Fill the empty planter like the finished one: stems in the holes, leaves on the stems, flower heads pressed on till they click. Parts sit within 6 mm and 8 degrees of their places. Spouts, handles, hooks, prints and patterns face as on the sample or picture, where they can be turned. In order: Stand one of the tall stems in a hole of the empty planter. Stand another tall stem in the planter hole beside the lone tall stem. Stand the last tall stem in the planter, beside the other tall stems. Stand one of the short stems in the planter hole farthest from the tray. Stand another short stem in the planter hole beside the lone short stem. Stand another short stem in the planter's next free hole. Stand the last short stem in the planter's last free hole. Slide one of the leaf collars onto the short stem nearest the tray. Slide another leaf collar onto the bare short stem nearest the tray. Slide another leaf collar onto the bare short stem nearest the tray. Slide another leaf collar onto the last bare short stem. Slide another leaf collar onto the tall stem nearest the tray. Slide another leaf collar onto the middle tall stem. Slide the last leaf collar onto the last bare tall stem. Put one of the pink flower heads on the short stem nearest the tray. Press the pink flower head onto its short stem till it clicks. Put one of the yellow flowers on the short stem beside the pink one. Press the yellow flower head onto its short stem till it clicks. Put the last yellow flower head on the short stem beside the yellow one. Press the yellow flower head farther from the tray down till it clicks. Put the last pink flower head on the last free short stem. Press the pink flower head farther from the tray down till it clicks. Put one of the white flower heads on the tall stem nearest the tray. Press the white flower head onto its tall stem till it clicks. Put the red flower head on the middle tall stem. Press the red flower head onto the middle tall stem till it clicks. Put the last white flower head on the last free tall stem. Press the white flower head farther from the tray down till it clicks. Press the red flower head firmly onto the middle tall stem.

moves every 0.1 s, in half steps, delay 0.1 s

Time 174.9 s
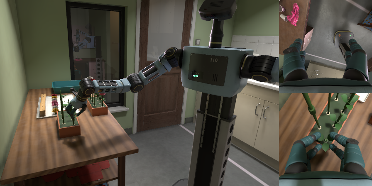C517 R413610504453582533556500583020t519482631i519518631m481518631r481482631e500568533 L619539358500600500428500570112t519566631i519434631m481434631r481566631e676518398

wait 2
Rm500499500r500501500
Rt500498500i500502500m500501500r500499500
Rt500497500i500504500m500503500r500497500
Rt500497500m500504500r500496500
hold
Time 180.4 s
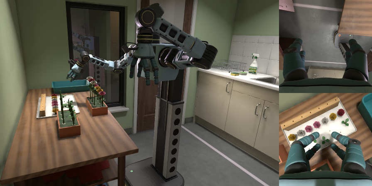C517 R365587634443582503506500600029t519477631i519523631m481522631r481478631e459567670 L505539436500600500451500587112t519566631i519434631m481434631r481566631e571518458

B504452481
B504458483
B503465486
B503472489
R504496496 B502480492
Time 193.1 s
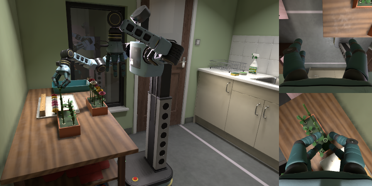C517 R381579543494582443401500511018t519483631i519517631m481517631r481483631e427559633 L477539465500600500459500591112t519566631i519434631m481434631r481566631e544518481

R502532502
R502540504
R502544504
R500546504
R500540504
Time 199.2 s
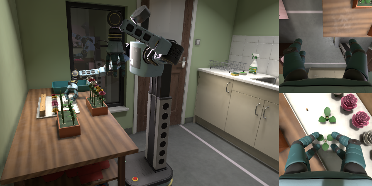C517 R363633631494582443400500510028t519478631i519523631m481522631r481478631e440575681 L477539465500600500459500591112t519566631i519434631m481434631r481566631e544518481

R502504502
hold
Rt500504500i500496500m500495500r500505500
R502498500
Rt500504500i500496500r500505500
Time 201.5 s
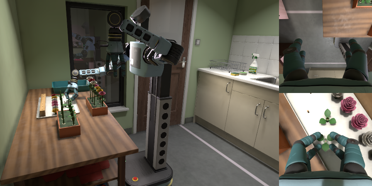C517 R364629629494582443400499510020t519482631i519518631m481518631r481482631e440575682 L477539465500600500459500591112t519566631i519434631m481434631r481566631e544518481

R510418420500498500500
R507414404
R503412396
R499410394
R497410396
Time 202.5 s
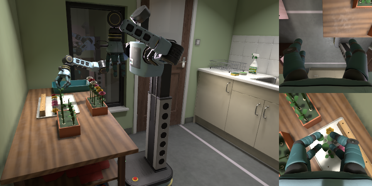C517 R364593587495582443400500509020t519482631i519518631m481518631r481482631e428567664 L477539465500600500459500591112t519566631i519434631m481434631r481566631e544518481

R505422388
R513428386
R524436385
R534444383
R544454381500498500500
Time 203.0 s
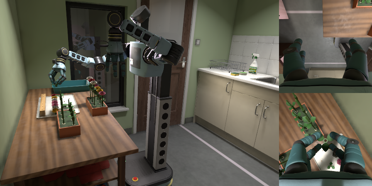C517 R366577562495582443400500509020t519482631i519518631m481518631r481482631e423557645 L477539465500600500459500591112t519566631i519434631m481434631r481566631e544518481

R554466382
R566480384
R573496392
R577508400
R570520420
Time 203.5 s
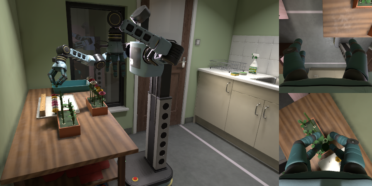C517 R379572536495583444400500508020t519482631i519518631m481518631r481482631e425550627 L477539465500600500459500591112t519566631i519434631m481434631r481566631e544518481

R556526442e521504471
R535524467498500500500
R518514487
hold
hold
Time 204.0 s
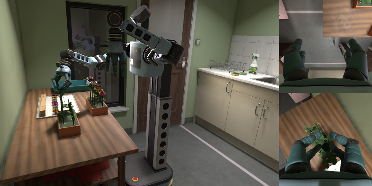C517 R388577526495582443400500508020t519482631i519518631m481518631r481482631e430551621 L477539465500600500459500591112t519566631i519434631m481434631r481566631e544518481

hold
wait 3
R500498506
hold
hold
hold
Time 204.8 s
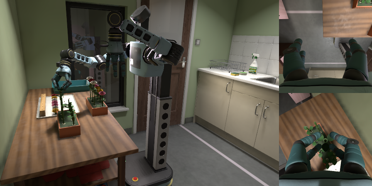C517 R388577526495582443400500508020t519482631i519518631m481518631r481482631e430552621 L477539465500600500459500591112t519566631i519434631m481434631r481566631e544518481

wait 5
R504506504500502500500
R504514504
R504518504
R502520504
R502524504
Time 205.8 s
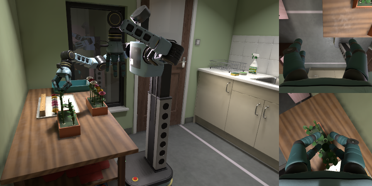C517 R388579526495582443400500509020t519482631i519518631m481518631r481482631e430553621 L477539465500600500459500591112t519566631i519434631m481434631r481566631e544518481

R502530504
R502536502
R502540502
R502542502
R502540504
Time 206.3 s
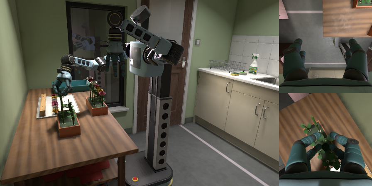C517 R388587526495582443400500509020t519482631i519518631m481518631r481482631e431556622 L477539465500600500459500591112t519566631i519434631m481434631r481566631e544518481

R502528504
hold
hold
hold
R502498504
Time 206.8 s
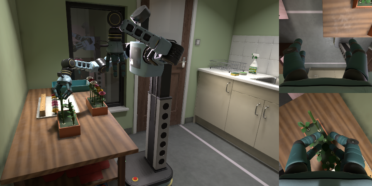C517 R388592526495582443400500509020t519482631i519518631m481518631r481482631e432558622 L477539465500600500459500591112t519566631i519434631m481434631r481566631e544518481

Rt500499500m500499500r500501500
Rt500498500i500502500m500502500r500498500
Rt500497500i500504500m500504500r500496500
Rt500497500
hold
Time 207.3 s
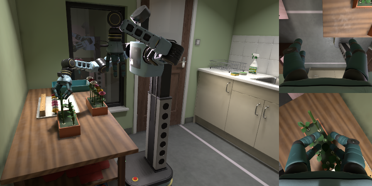C517 R388592526495582443400500509025t519479631i519520631m481520631r481480631e432558622 L477539465500600500459500591112t519566631i519434631m481434631r481566631e544518481

hold
hold
R502486504
R502470504
R502446502
R500432506
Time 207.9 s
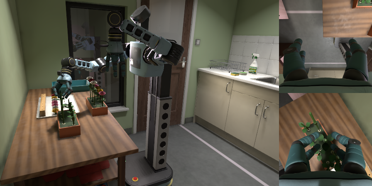C517 R388589526495582443400500509028t519478631i519522631m481522631r481478631e432557622 L477539465500600500459500591112t519566631i519434631m481434631r481566631e544518481

R489430522
R473440545498502500500m500501500
R456460575494502500500
R445484598492500500500
R440508614492500502500
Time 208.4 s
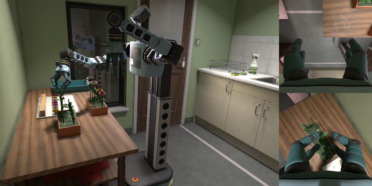C517 R383577534494581442400500510028t519478631i519522631m481523631r481478631e428554626 L477539465500600500459500591112t519566631i519434631m481434631r481566631e544518481

R442524616490500502500e485536588
R448538616490500502500
R453548613488500500500
R457558611488500502500
R461564611488500502500
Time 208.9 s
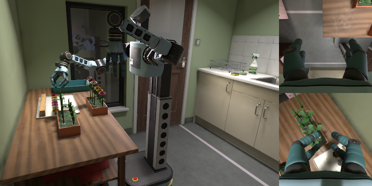C517 R371583558494576435400500510028t519478631i519522631m481523631r481478631e426563645 L477539465500600500459500591112t519566631i519434631m481434631r481566631e544518481

R465570609488500502500
R469574607488500502500
R473580605488502502500
R475582603488502502500
R477586601490502502500
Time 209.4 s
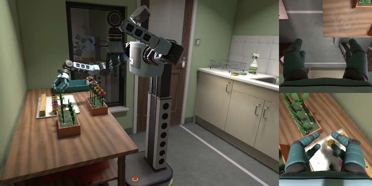C517 R363599581493570429400500510028t519478631i519522631m481523631r481478631e430571660 L477539465500600500459500591112t519566631i519434631m481434631r481566631e544518481

R481588597490500500500
R485590590492500500500
R489586582492500500500
R494574560
R499558540
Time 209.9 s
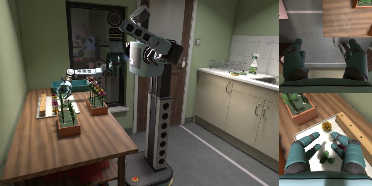C517 R359618600493564424400501510028t519478631i519522631m481523631r481478631e435576667 L477539465500600500459500591112t519566631i519434631m481434631r481566631e544518481

R501534518
R502516508
hold
hold
hold
hold
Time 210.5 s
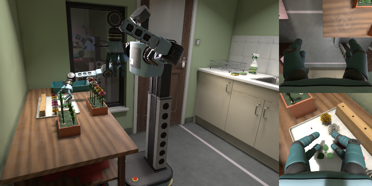C517 R359624604493564423401500510028t519478631i519522631m481523631r481478631e436576667 L477539465500600500459500591112t519566631i519434631m481434631r481566631e544518481

hold
R502498500
hold
R502498500
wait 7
R502518502500500502500
R502536502
R502550502
R502548500502498500500
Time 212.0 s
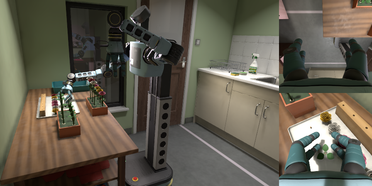C517 R359627604492564423400500510028t519478631i519522631m481523631r481478631e436576666 L477539465500600500459500591112t519566631i519434631m481434631r481566631e544518481

R502532502
hold
hold
hold
Rt500504500i500496500m500496500r500504500
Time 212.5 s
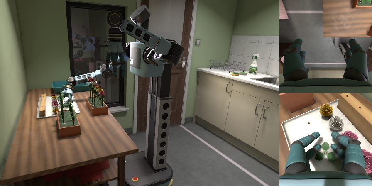C517 R359633604493565424400500509028t519478631i519522631m481523631r481478631e434576663 L477539465500600500459500591112t519566631i519434631m481434631r481566631e544518481

hold
Rt500504500i500496500m500496500r500504500
Rt500501500i500498500m500499500r500501500
Rt500501500i500498500m500498500r500502500
Rt500501500
hold
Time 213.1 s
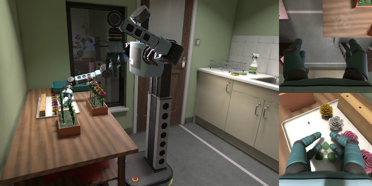C517 R359633604493565424400500509020t519482631i519518631m481519631r481481631e434576663 L477539465500600500459500591112t519566631i519434631m481434631r481566631e544518481

Rt500501500i500498500m500498500r500502500
Rt500501500
hold
Rt500500501i500501500r500501500
Rt500499500
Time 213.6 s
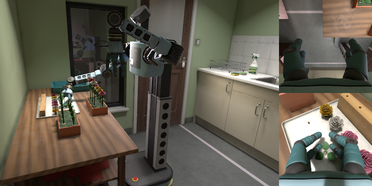C517 R359633604493565424400500509016t519483631i519516631m481518631r481482631e434576663 L477539465500600500459500591112t519566631i519434631m481434631r481566631e544518481

Rm500498500
Rr500502500
Rm500497500
hold
hold
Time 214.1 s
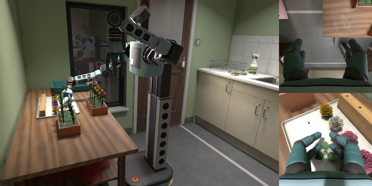C517 R359633604493565424400500509018t519483631i519517631m481518632r481482632e434576663 L477539465500600500459500591112t519566631i519434631m481434631r481566631e544518481

Rm500497499r500503499
hold
R502496502
R502492502
R502484502r500503498
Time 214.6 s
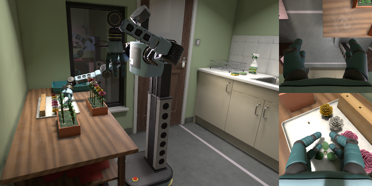C517 R359633604493565424400500509018t519483631i519517631m481517632r481482632e434576663 L477539465500600500459500591112t519566631i519434631m481434631r481566631e544518481

R502476502r500504498
R498454498498504500500
R490428494498512500500
R482406491498522500500m500497498
R476392487500532500500m500496498
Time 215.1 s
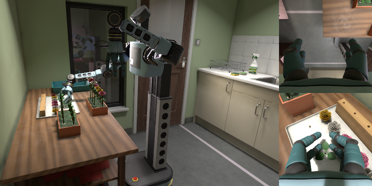C517 R358626603491564424401500512018t519483631i519517631m481518632r481483631e436576666 L477539465500600500459500591112t519566631i519434631m481434631r481566631e544518481

R474394485500538500500e505494532
R475398483498542502500
R477406483498542502500
R479412483498544500500
R479416483498544500500m500496499
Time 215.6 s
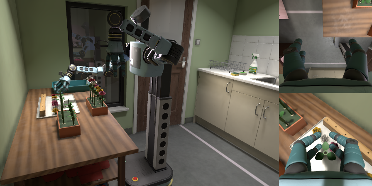C517 R352604600470565430408499538018t519483631i519517631m481518631r481483631e437576673 L477539465500600500459500591112t519566631i519434631m481434631r481566631e544518481

R481418481498544500500r500504499
R481418479498544500500r500504500
R481416477498544500500
R481414473498544502500
R483410467498544502500m500495499r500505499
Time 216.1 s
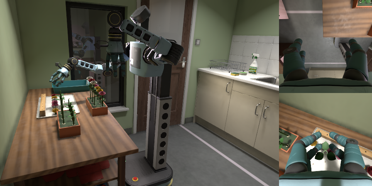C517 R347586596449564443425500566018t519483631i519517631m481517631r481482631e434574670 L477539465500600500459500591112t519566631i519434631m481434631r481566631e544518481

R485412456500542500500
R492416442500540500500
R496436434500532500500
R502460438500520502500m500495499
R503484454
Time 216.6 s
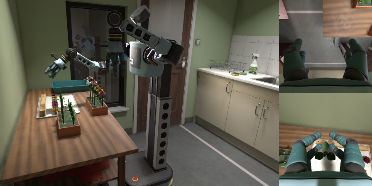C517 R343568586435564460448500585018t519483631i519517631m481517631r481483632e428569655 L477539465500600500459500591112t519566631i519434631m481434631r481566631e544518481

R505496476r500505498
hold
hold
hold
Rr500505498
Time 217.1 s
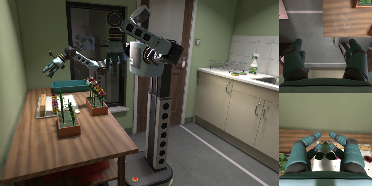C517 R344567579433564463451499587018t519483631i519517631m481517631r481483631e427567650 L477539465500600500459500591112t519566631i519434631m481434631r481566631e544518481

hold
hold
hold
R502500506
hold
hold
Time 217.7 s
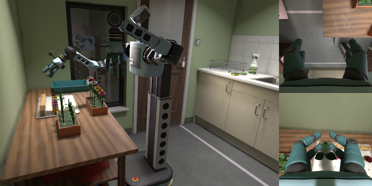C517 R344567579433564463451499587018t519483631i519517631m481517631r481483631e427567650 L477539465500600500459500591112t519566631i519434631m481434631r481566631e544518481

hold
B500500501
B496503509
B490507524
B483511542
Rm500494498 B477515556
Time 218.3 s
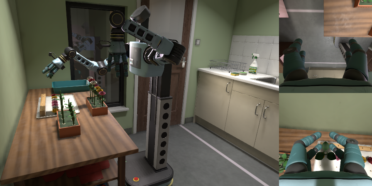C517 R345568574434564461449500586018t519483631i519517631m481517631r481483631e428567647 L482539464501600500456501590112t519566631i519434631m481434631r481566631e550518482

B473517565
R506496500500502500500r500506498 B471518569
B472518569
B475516563
B480513551
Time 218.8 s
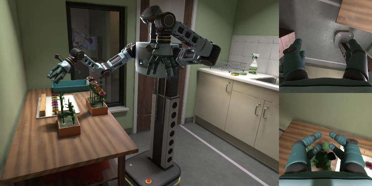C517 R376566533444564447431499572018t519483631i519517631m481517631r481483631e438567622 L535539456500600500437500578112t519566631i519434631m481434631r481566631e594518489

B485509536
R494502504 B492505518
Rr500506499
hold
hold
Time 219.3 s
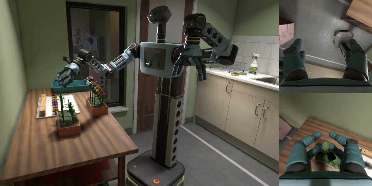C517 R393566516450564441423499564018t519483631i519517631m481517631r481483631e445567611 L560539458500600500429500570112t519566631i519434631m481434631r481566631e615517497

Rr500506498
hold
hold
Rm500494498
hold
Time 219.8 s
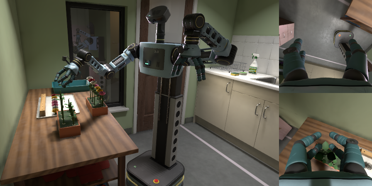C517 R393567516450564441423500564018t519483631i519517631m481517631r481483631e445567611 L559539457500600500429500570112t519566631i519434631m481434631r481566631e615518497

hold
hold
hold
R500500488500508500500
R497502474500518500500
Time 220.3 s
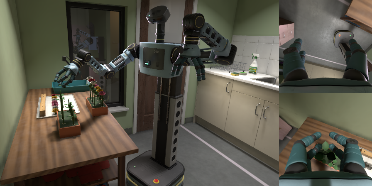C517 R392567516450564441423500564018t519483631i519517631m481517631r481483631e445567611 L559539457500600500429500570112t519566631i519434631m481434631r481566631e615518497

R499508466500526500500
R501510468500530500500
R501516474500532500500r500506497
R501520478498536500500
R499526482498536500500
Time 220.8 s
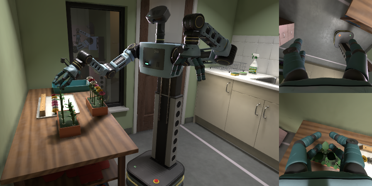C517 R392569509441564451436500577018t519483631i519517631m481517631r481483631e448564603 L559539457500600500429500570112t519566631i519434631m481434631r481566631e615518497

R497528482500534500500m500494497r500506498
R494530486500528500500
R494526492500520500500
R496518498500512500500
Rm500494498
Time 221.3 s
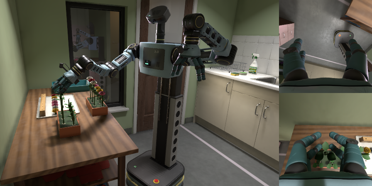C517 R391575505432565466455500589018t519483631i519517631m481517630r481483631e453561594 L559539457500600500429500570112t519566631i519434631m481434631r481566631e615518497

hold
R502500504m500494499
hold
Rr500507499
Rm500494499
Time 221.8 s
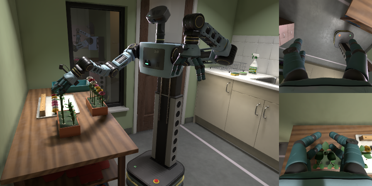C517 R390576505431565468457500591018t519483631i519517631m481517631r481483631e454560593 L559539457500600500429500570112t519566631i519434631m481434631r481566631e615518497

hold
hold
hold
R500502502498498500500r500506498
R500508500498494500500
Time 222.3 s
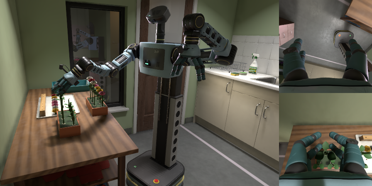C517 R390576505431565467457500590018t519483631i519517631m481517631r481483631e454560593 L559539457500600500429500570112t519566631i519434631m481434631r481566631e615518497

R500512500
R500516502
R500522504
R502530504
R502538504m500493497
